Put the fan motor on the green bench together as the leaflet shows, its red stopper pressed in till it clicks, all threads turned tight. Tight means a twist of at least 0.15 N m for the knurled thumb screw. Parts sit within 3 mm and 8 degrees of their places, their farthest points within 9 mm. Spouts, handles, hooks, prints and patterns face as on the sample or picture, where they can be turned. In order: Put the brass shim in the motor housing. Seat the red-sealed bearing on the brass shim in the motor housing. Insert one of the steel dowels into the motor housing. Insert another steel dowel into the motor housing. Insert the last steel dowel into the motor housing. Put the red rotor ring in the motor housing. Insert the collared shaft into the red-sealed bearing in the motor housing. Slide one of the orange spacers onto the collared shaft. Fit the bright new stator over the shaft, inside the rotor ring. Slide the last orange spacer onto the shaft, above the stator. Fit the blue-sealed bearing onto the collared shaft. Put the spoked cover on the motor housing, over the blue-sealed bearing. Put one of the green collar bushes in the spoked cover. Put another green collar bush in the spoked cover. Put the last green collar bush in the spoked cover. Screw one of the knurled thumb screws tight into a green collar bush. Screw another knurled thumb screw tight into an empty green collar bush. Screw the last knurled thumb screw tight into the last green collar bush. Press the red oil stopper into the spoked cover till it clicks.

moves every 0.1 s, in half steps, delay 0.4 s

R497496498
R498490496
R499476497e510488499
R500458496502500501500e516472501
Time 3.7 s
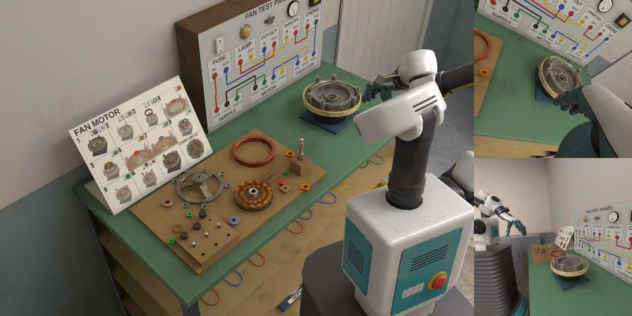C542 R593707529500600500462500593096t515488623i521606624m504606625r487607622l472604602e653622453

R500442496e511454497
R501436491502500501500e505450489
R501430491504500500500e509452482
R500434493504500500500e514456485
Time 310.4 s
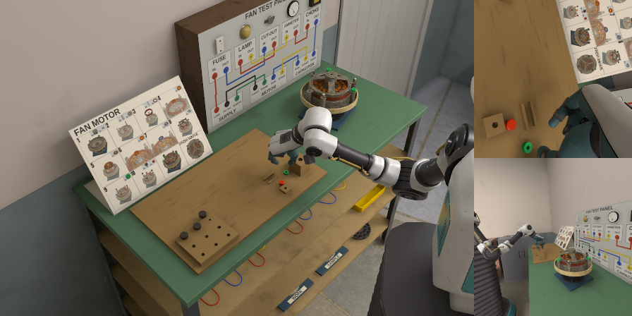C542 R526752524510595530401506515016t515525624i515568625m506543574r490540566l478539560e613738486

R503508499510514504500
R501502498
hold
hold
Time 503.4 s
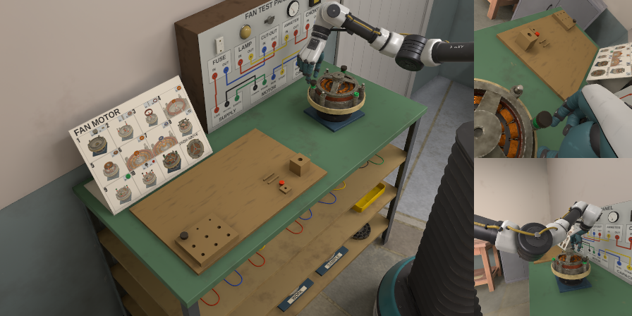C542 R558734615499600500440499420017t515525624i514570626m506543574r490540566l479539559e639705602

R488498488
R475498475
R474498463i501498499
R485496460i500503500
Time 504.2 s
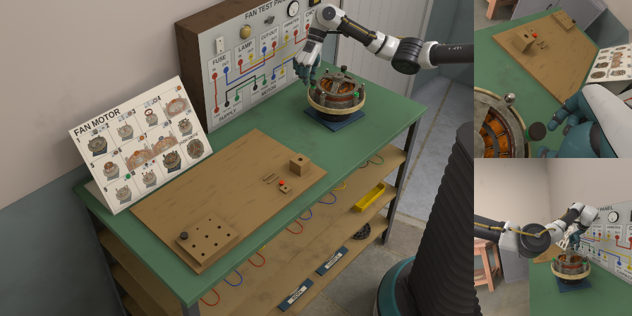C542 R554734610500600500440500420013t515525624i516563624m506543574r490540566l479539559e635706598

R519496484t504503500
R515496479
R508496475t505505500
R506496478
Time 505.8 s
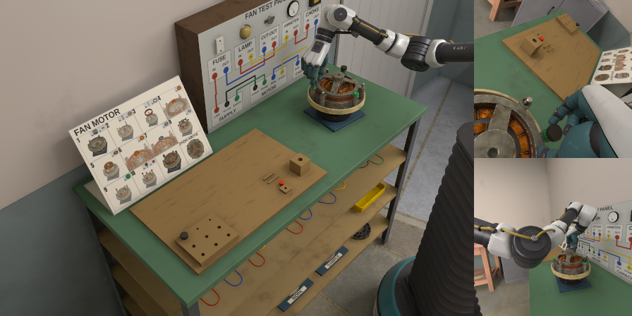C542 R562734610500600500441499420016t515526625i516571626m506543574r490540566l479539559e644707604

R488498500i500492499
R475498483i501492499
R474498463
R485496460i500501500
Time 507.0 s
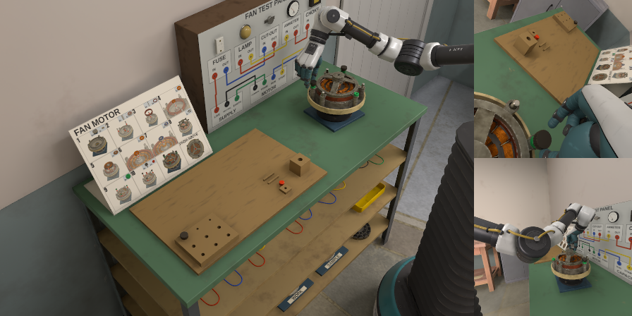C542 R557734609500600500440500420017t512524625i516567625m506543574r490540566l479539559e638708599

R514498497t502507499
R520496517t501506499
R507496528t499503499
R489496526t498499500
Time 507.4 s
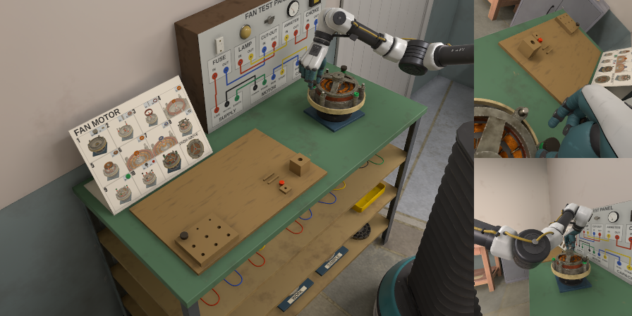C542 R559734605500600500440500420019t516522625i516568625m506543574r490540566l479539559e642710601

R485498512t498498501
hold
Rt499499500
R504494498
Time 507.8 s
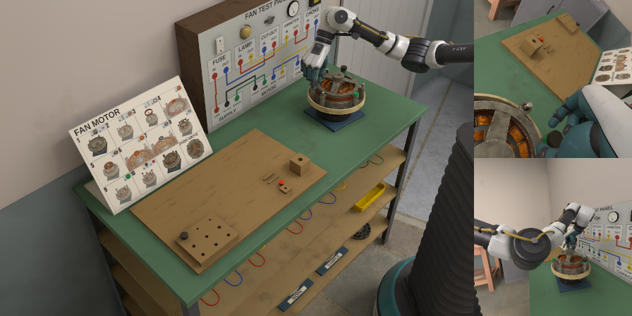C542 R560734609500600500440500420013t517528624i516568625m506543574r490540566l479539559e645709603

Rt499502500i499500500
Rt500505500i500496500
R501494498
Rt500505500i500495500
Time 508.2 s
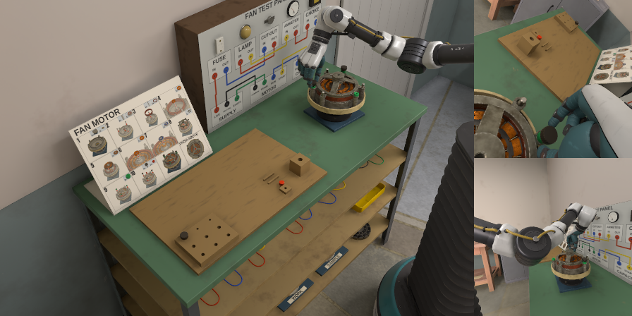C542 R559735610500600500440500420015t515526624i516568625m506543574r490540566l479539559e641708601

Rt500504500i500501500
R503496499500522500500t501507498i501492498
R503496499500554500500t502519493i503479493m500500497r500500497l500500498
R504496498500576500500t503530487i505468486
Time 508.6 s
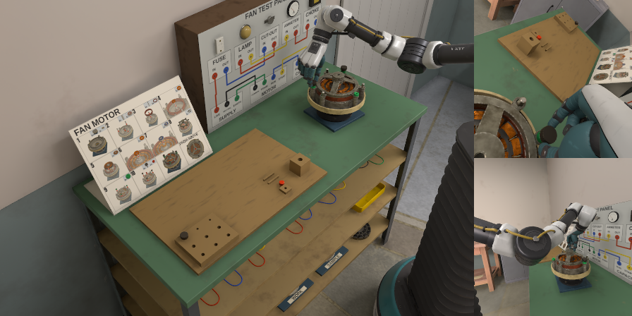C542 R559734610500600500440500420010t515530624i515566626m506543574r490540566l479539559e641708601

R505496496500582500500t504532485i506467484m501500497r500500497l501500497
R505494496500584500500t504529487i505469486m501500497r500500497
R503494495502586501500t506532485i506467484m500500497l501500498
R502494497502586501500m500500497r500500497l500500498
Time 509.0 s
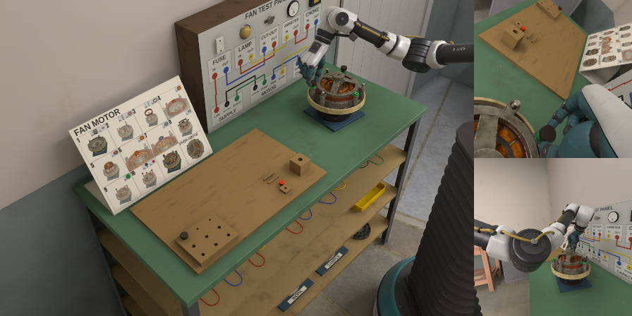C542 R559734610500600500423500436007t515532624i516564625m506543572r490540564l479539558e646709604

R502494497500586500500m500500497l500500498
R502494497500586500500m500500497r500501497l500500498
R502494497502586501500
R501494498502586501500m500500497r500501498l500501498
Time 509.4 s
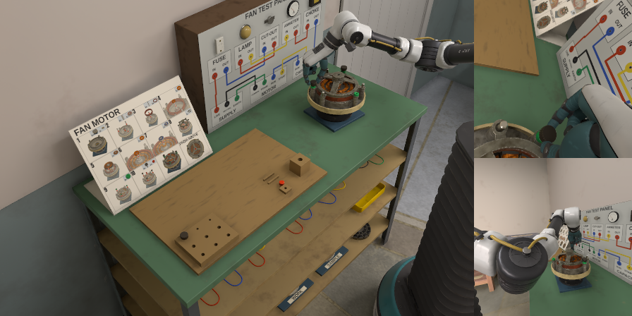C542 R559735610500600500402500482006t513533624i516564625m507544569r490540562l479540556e658713608

R501494498501588498500
R501494498501586498500
R499494497501586498500t507531486i506470486m500501499r500501499
R502494497501566498500t503516495i502485495m500501500
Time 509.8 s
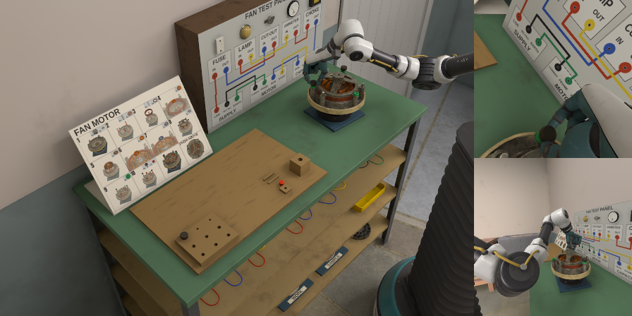C542 R559735610499600500408500540006t513533624i515564625m507544565r490540559l479540553e654723597

R502494497501534498500t501500500i500501500m500500501r500500501
Rt501498500i500503500r500499501
Rt501496500i500504500
Ri500504500
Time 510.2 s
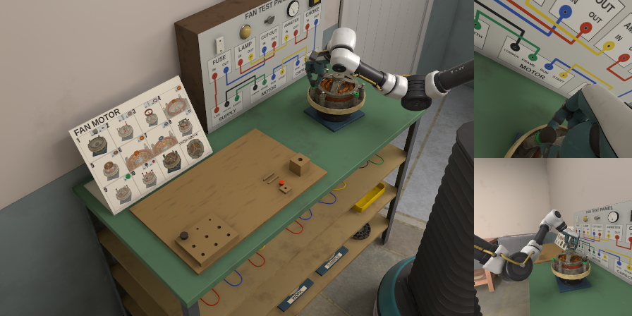C542 R559735609499600500453500588007t512532624i515563625m507544563r490541557l478541552e640729579

Rt501498500i500501500
Rt501497500m500499503r500500502l500499502
Rt502498500m500500506r500498503l500499505
R501496498500476500500i500501500m500500506r500500505
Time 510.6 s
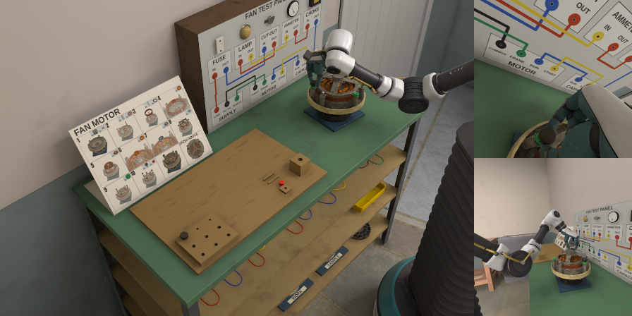C542 R559734610500600500461500592012t512528624i515567625m507544564r490541558l478541552e637729575

R503496499500438500500m500500505r500500504
R503496502500410500500m499500505l500500502
R504496500500402500500m499500502r500500502
R503496499500400500500m500500502r500500502l500500502
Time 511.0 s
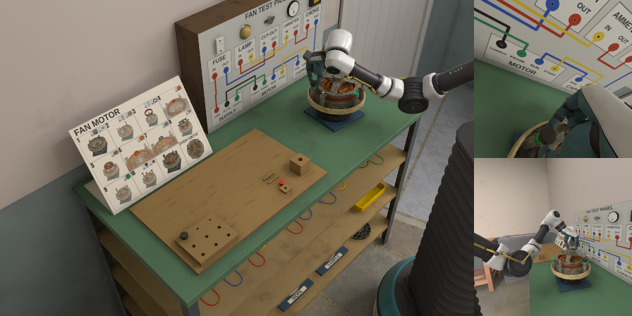C542 R559734609500600500460500591015t514525624i515567625m507543568r491539560l478539555e636729574

R500496496499400502500
R500494496499400502500r500500502l501500502
R499494497497400501500m500501501
R501494498497400501500
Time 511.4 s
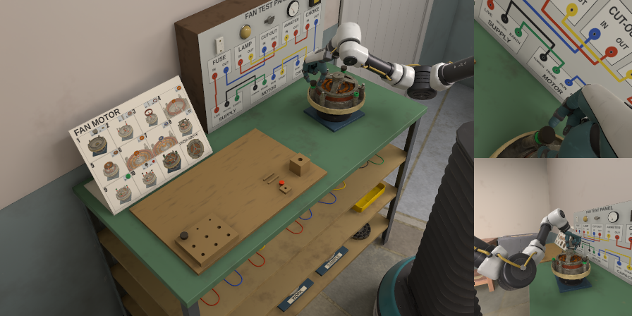C542 R559734610501600501415500553016t515525624i515569625m506543573r491540564l478539558e648727590

R500494500499402502500
R500496500499404502500
R498496499500404500500
R500496496499422502500
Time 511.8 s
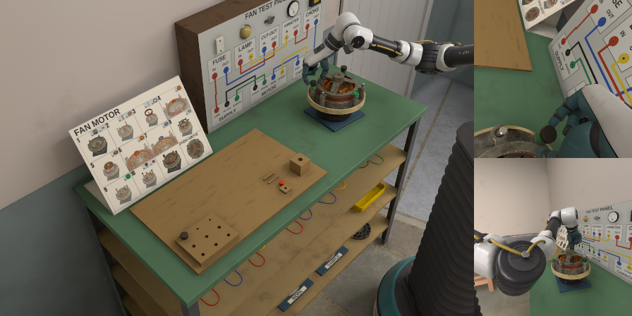C542 R559735610501600500401501485016t515525624i515569625m507543574r491540566l479539560e657715606

R501494494499458502500
hold
hold
hold
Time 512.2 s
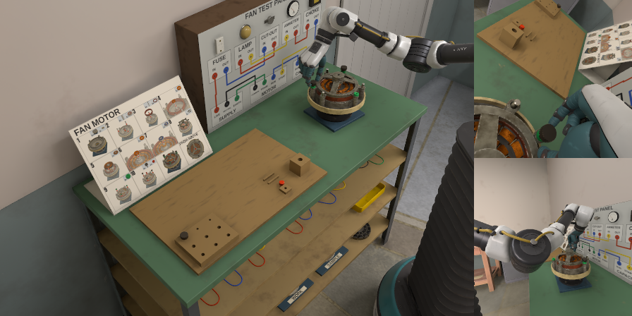C542 R559734610500600500432500427016t515525624i515569625m506544574r491540566l479539560e646709604

hold
hold
R500498496t501504500i500496500
R500500496
